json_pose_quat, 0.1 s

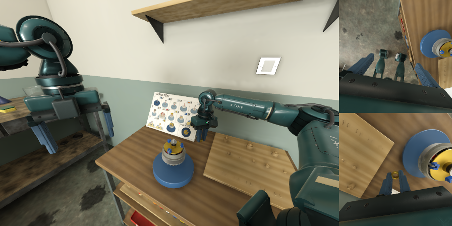R 420 -405 163, 0 2 -100, 19 98 2, 18. L 416 24 332, 0 0 -100, 0 -100 0, 110. Base. Head -30 25. Camera 109 -46 510, 79 -45 -42, -50 -87 0
{"right": {"position": [0.420, -0.405, 0.163], "rotation": [0.001, 0.095, 0.995, 0.008], "gripper": 0.018}, "left": {"position": [0.416, 0.024, 0.332], "rotation": [0.000, -1.000, 0.000, 0.000], "gripper": 0.110}, "base": [0.000, 0.000, 0.000], "head": [-0.524, 0.435]}

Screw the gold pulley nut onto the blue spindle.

{"right": {"position": [0.444, -0.357, 0.185], "rotation": [0.001, 0.030, 1.000, 0.008], "gripper": 0.009}, "head": [-0.523, 0.435]}
